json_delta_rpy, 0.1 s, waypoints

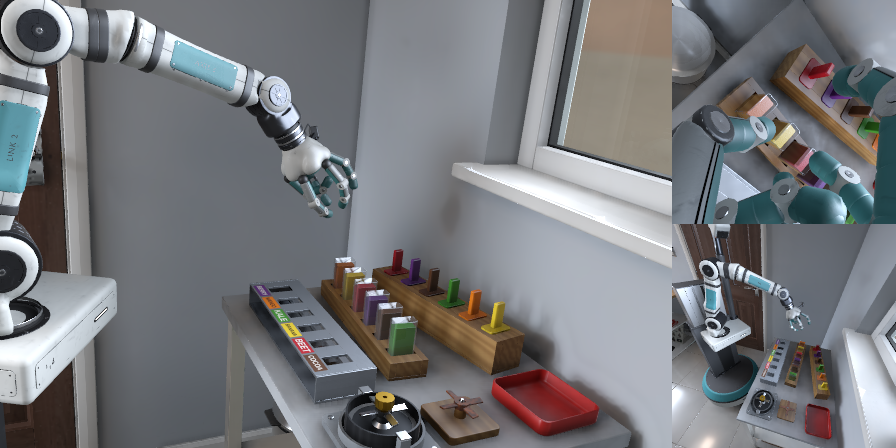R 553 352 219, 52 23 -83, 40 -92 0, 38, tips 0 -24 146, 63 -21 147, 17 23 147, -17 23 147, 20 7 93. Base. Camera 627 -880 559, -5 95 -30, 99 7 8

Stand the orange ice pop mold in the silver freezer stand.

{"arm": {"position": {"x": 7.6, "y": 4.1, "z": -7.4}, "rotation": {"roll": -0.2, "pitch": 0.2, "yaw": 0.1}, "grip": 0.25, "thumb": {"thumb_x": 0.0, "thumb_y": 0.2, "thumb_z": 0.0}, "index": {"index_x": 0.2, "index_y": -0.1, "index_z": 0.1}, "middle": {"middle_x": -0.1, "middle_y": 0.0, "middle_z": 0.0}, "ring": {"ring_x": 0.1, "ring_y": 0.0, "ring_z": 0.0}, "little": {"little_x": 0.3, "little_y": -0.1, "little_z": 0.7}}, "base": {"forward": -0.3, "left": 0.3, "turn_left": 0.0}}
